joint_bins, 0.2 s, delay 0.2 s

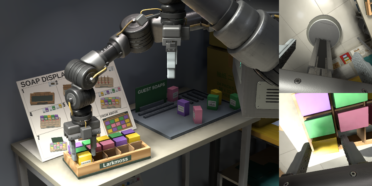R joints 82 -2 -117 50 -64 9 21, 612 -82 73, 1 -1 -100, -82 -58 0, 58. L joints 128 9 -86 132 -69 33 -139, 313 51 428, 0 0 -100, 0 -100 0, 110. Torso joints 884. Base. Camera 259 1253 821, 11 -92 -36, -99 -11 -2

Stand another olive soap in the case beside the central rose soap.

135 138 134 148 123 123 135 135 128 128 128 128 128 128 128 255 128 128 128 128
